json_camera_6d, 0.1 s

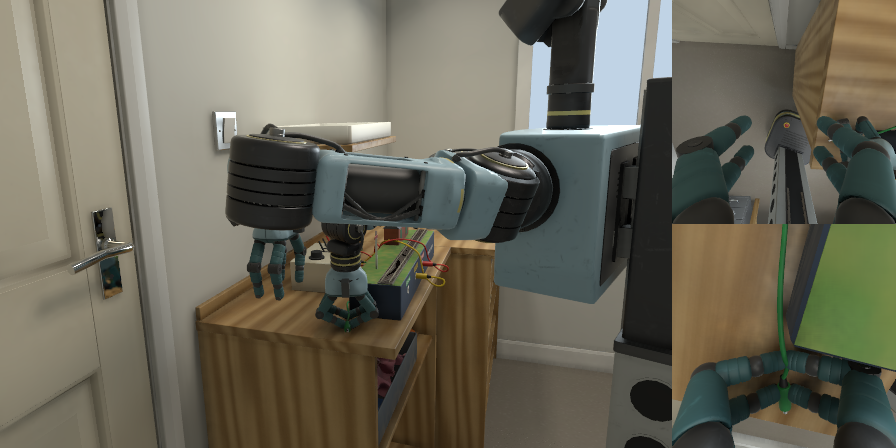R 24 211 1005, 4 95 30, 100 -2 -6, 0, tips 19 -4 106, 19 5 107, -19 10 107, -19 -10 107. L -98 101 855, 3 98 22, 32 -22 92, 67, tips 19 42 131, 19 -42 131, -19 -42 131, -19 42 131. Base. Camera 418, -3 -98 -21
{"right": {"position": [0.024, 0.211, 1.005], "rotation": [0.052, -0.300, 0.953, 0.998, -0.021, -0.061], "gripper": 0.000, "thumb": [0.019, -0.004, 0.106], "index": [0.019, 0.005, 0.107], "middle": [-0.019, 0.010, 0.107], "ring": [-0.019, -0.010, 0.107]}, "left": {"position": [-0.098, 0.101, 0.855], "rotation": [-0.948, -0.038, 0.315, 0.316, -0.215, 0.924], "gripper": 0.067, "thumb": [0.019, 0.042, 0.131], "index": [0.019, -0.042, 0.131], "middle": [-0.019, -0.042, 0.131], "ring": [-0.019, 0.042, 0.131]}, "base": [0.000, 0.000, 0.000]}

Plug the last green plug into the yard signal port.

{"right": {"position": [0.021, 0.182, 0.998], "rotation": [0.066, -0.300, 0.952, 0.997, -0.019, -0.075], "gripper": 0.000, "thumb": [0.019, 0.011, 0.092], "index": [0.019, -0.016, 0.082], "middle": [-0.019, -0.012, 0.083], "ring": [-0.019, 0.011, 0.083]}, "left": {"position": [-0.097, 0.101, 0.855], "rotation": [-0.948, -0.038, 0.315, 0.316, -0.216, 0.924], "gripper": 0.068, "thumb": [0.019, 0.042, 0.131], "index": [0.019, -0.042, 0.130], "middle": [-0.019, -0.042, 0.131], "ring": [-0.019, 0.042, 0.131]}, "base": [0.000, 0.000, 0.000]}
